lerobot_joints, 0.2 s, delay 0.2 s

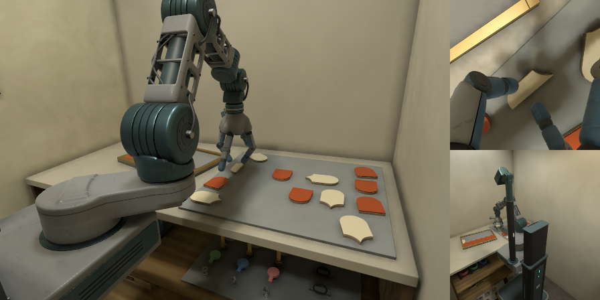R joints 49 -52 27 103 0 50 91, 564 -101 49, 0 0 -100, 4 -100 0, 31, tips 0 -25 158, 124 0 139, 0 25 157, -124 0 138. Torso joints 589. Base. Camera -218 -453 379, 84 43 -33, 43 -90 -5
{"j1.pos": 48.6, "j2.pos": -51.9, "j3.pos": 27.1, "j4.pos": 102.9, "j5.pos": -0.1, "j6.pos": 50.0, "j7.pos": 91.2, "grip.pos": 19, "thumb_x.pos": 0.0, "thumb_y.pos": -25.2, "thumb_z.pos": 157.6, "index_x.pos": 123.6, "index_y.pos": 0.0, "index_z.pos": 138.6, "middle_x.pos": 0.0, "middle_y.pos": 24.9, "middle_z.pos": 157.1, "ring_x.pos": -124.4, "ring_y.pos": 0.0, "ring_z.pos": 137.7, "t1.pos": 588.5, "forward.pos": 0.0, "left.pos": 0.0, "turn_left.pos": 0.0}

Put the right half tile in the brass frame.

{"j1.pos": 48.3, "j2.pos": -51.8, "j3.pos": 29.8, "j4.pos": 103.9, "j5.pos": 0.0, "j6.pos": 46.3, "j7.pos": 91.8, "grip.pos": 19, "thumb_x.pos": 0.0, "thumb_y.pos": -24.6, "thumb_z.pos": 157.3, "index_x.pos": 124.0, "index_y.pos": 0.0, "index_z.pos": 138.8, "middle_x.pos": 0.0, "middle_y.pos": 25.3, "middle_z.pos": 157.0, "ring_x.pos": -124.6, "ring_y.pos": 0.0, "ring_z.pos": 138.1, "t1.pos": 588.5, "forward.pos": 0.2, "left.pos": 0.0, "turn_left.pos": 0.0}
